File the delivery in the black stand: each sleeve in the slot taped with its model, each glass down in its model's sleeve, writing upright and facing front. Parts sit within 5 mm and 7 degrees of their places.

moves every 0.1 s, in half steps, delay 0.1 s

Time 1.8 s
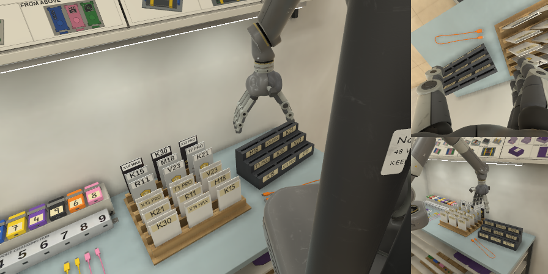C532 R538607448500600500400500496152t500408676i530590678m500590678r470590678e556477373

hold
R500498500
Re501506494
Re501512488
Re502518486
Re502522484
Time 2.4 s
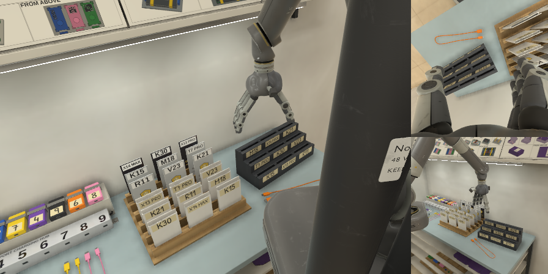C532 R538607448500600500400500496152t500408676i530590678m500590678r470590678e556479371

Re502526482
Re502526482
Re502524484
R500500500e501522488
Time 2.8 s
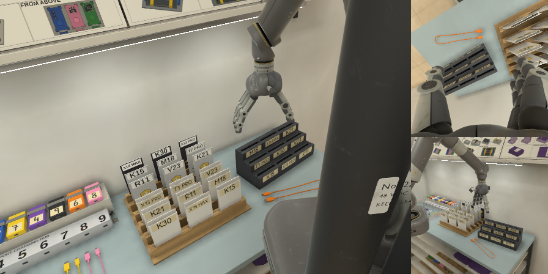C532 R537607448500600500400500496152t500408676i530590678m500590678r470590678e557485367

Re501518490
R500502500
hold
hold
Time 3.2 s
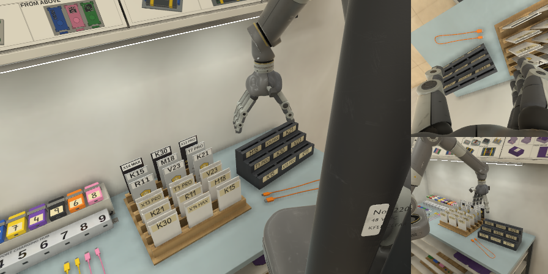C532 R537607448500600500400500496152t500408676i530590678m500590678r470590678e557487366

R493504495500506500500t500508500i500492500m500492500r500492500
R483506490500512500500t500512500i500488500m500488500r500488500
R473510487500516502500t500511499i500489499m500489499r500489499
R468512484500520502500t500508499i500490499m500490499r500490499
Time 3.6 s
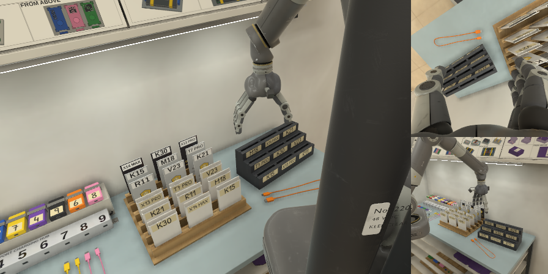C532 R534608446499600500400499504137t500419676i530578678m500578678r470578678e555487365

R462516479500522502500t500507500i500489500m500489500r500489500
R457516477500522502500t500507500i500488500m500488500r500488500
R451518474502522502500t500507500i500488500m500488500r500488500
R447520471502522502500t500507499i500488500m500488500r500488500
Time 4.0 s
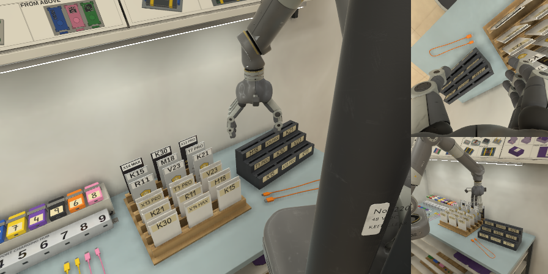C532 R526612442498600500402498519117t500426676i530566678m500566678r470566678e552487364

R445520469500522502500t500508499i500488500m500488500r500488500
R441522469500524502500t500509500i500488500m500488500r500488500
R439524468502524502500t500510500i500488500m500488500r500488500
R440524466502522502500t500511500i500488500m500488500r500488500
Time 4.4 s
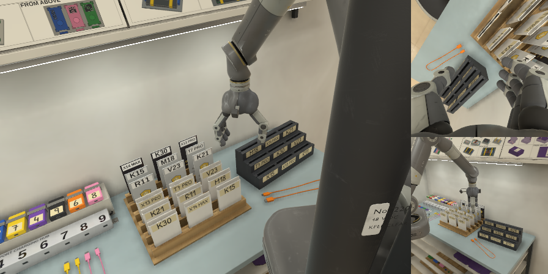C532 R511617434497600501408497539091t500436676i530550678m500550678r470550678e546487363

R438524466500522504500t500511500i500488500m500488500r500488500
R438524466500522504500t500511500i500488500m500488500r500488500
R438524466502522502500t500510500i500488500m500488500r500488500
R438524466502522502500t500512500i500488500m500488500r500488500
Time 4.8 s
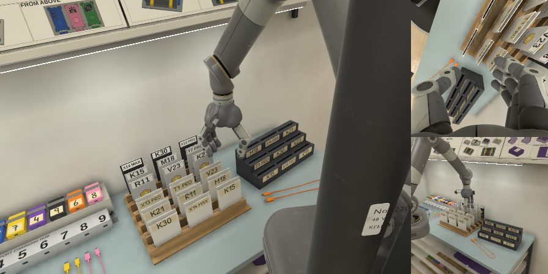C532 R499622428496600502415496553067t500447676i530537678m500537678r470537678e540488363

R440524466502522502500t500512500i500488500m500488500r500488500
R443524469502522502500t500512500i500488500m500488500r500488500
R445522469502522502500t500512500i500489500m500489500r500489500
R447522471502522502500t500512500i500495500m500495500r500495500
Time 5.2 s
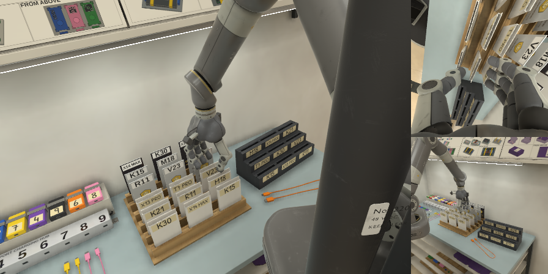C532 R484628420496600504427494568036t500462676i530521678m500521678r470521678e532490362

R451520472502522502500t500513500i500496500m500496500r500496500
R455520474502522502500t500513500
R460516477502522502500i500499500m500499500r500499500
R466516480502520502500t500505498i500496499m500496499r500496499
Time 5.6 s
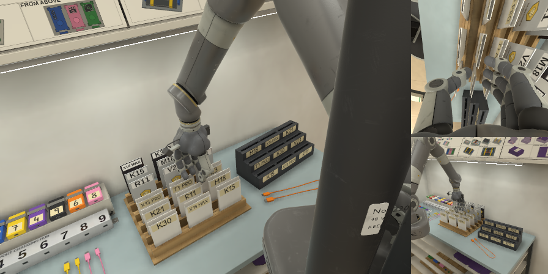C532 R475632415496600506439493579020t500474676i530517678m500517678r470517678e525492360

R474514483502518502500t500503500i500499500m500499500r500499500
R481510488502514500500t500505498i500498499m500498499r500498499
R491504493t500510497i500496498m500496498r500496498
Rt500501500i500501500m500501500r500501500
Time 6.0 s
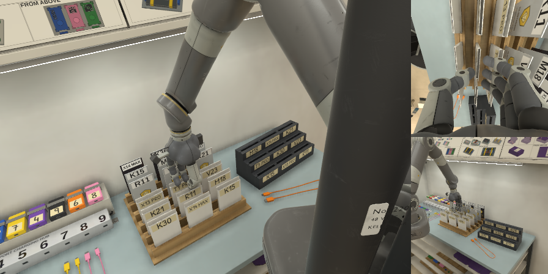C532 R469635411496600508449491585010t500482674i530514677m500514677r470514677e520494358

Rt500502500i500499500m500499500r500499500
Rt500497502i500503501m500503501r500503501
R500504500
R500524500498500500500
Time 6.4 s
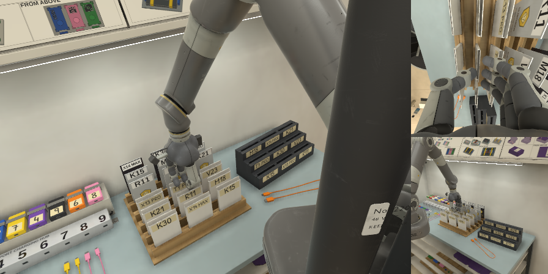C532 R470635411496600508449491585011t500481675i530516677m500516677r470516677e520494359

R502546500
R502552502
R500542500
R500522498
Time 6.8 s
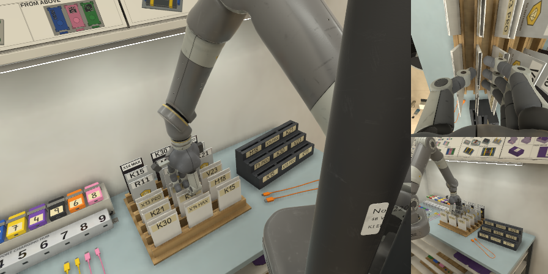C532 R470645412496600507449492585012t500481676i530516678m500516678r470516678e516499363

hold
hold
hold
Rt500505500i500496500m500496500r500496500
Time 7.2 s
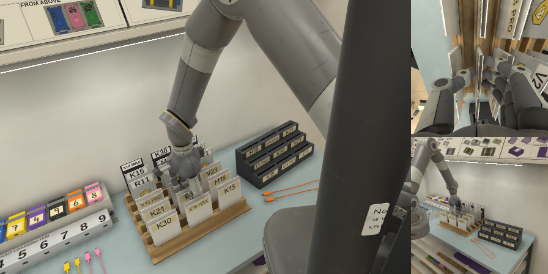C532 R470646411496600507449492585012t500481676i530516678m500516678r470516678e516499364

hold
Rt500505500i500496500m500496500r500496500
Rt500505500i500496500m500496500r500496500
Rt500499500i500496500m500496500r500496500
Rt500504498i500499499m500499499r500499499
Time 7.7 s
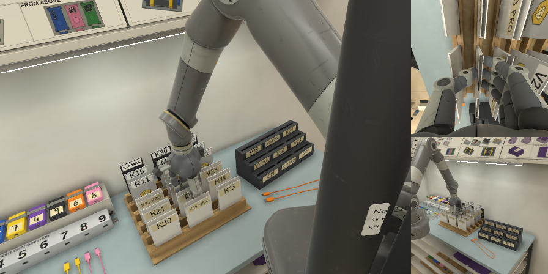C532 R470646411496600507449492585004t500485676i530512678m500512678r470512678e516499364

Rt500513494i500495497m500495497r500495497
Rt500521490i500492496m500492496r500492496
R500492500t500522489i500490496m500490496r500490496
R500476500
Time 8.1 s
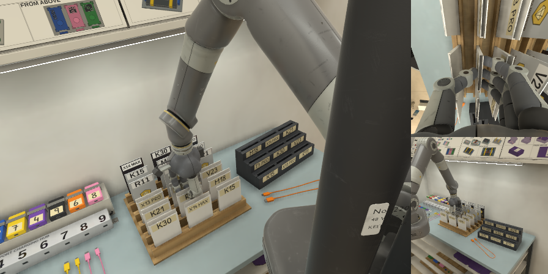C532 R470645411496600507449492585001t500487675i530512677m500512677r470512677e516499363

R500458500i500489496
R500444500t500520490m500489496
R500430500
R498416500
